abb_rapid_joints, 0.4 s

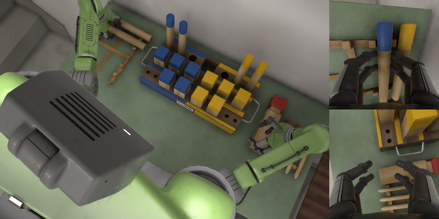R joints 34 -21 81 41 86 -150 45, 428 -316 121, 2 44 -90, 99 -16 -6, 52, tips 18 -34 146, 18 34 146, -18 34 146, -18 -34 146. L joints 29 19 19 60 155 104 -63, 582 433 30, 26 -1 -97, 97 -4 26, 23, tips 18 20 146, 18 -20 145, -18 -20 145, -18 20 146. Torso joints 725. Base. Camera 50 -157 1199, 26 17 -95, 50 -87 -2
T_ROB_R: MoveAbsJ [34.0,-21.0,81.4,41.0,86.4,-150.2,45.4], vmax, fine, tool0;
T_ROB_R: g_MoveTo 51.8;
T_ROB_R: Set_thumb [18.3,-33.8,146.1];
T_ROB_R: Set_index [18.4,34.0,146.2];
T_ROB_R: Set_middle [-18.4,33.8,146.1];
T_ROB_R: Set_ring [-18.4,-33.6,146.1];
T_ROB_L: MoveAbsJ [28.7,19.4,19.1,60.4,155.1,103.8,-63.1], vmax, fine, tool0;
T_ROB_L: g_MoveTo 23.4;
T_ROB_L: Set_thumb [18.5,19.6,145.5];
T_ROB_L: Set_index [18.4,-19.8,145.3];
T_ROB_L: Set_middle [-18.4,-19.5,145.4];
T_ROB_L: Set_ring [-18.4,19.9,145.6];
Set_torso [724.6];
Set_base [0.0,0.0,0.0];

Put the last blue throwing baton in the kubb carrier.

T_ROB_R: g_MoveTo 52.2;
T_ROB_R: Set_thumb [18.3,-33.3,146.1];
T_ROB_R: Set_index [18.4,34.2,146.3];
T_ROB_R: Set_middle [-18.4,34.0,146.1];
T_ROB_R: Set_ring [-18.4,-33.4,146.1];
T_ROB_L: MoveAbsJ [28.1,17.1,24.5,64.3,150.7,112.3,-66.9], vmax, fine, tool0;
T_ROB_L: g_MoveTo 8.3;
T_ROB_L: Set_thumb [18.5,-2.5,135.6];
T_ROB_L: Set_index [18.4,11.7,130.1];
T_ROB_L: Set_middle [-18.4,11.9,129.7];
T_ROB_L: Set_ring [-18.4,-11.5,129.9];
Set_base [0.1,-0.2,0.0];
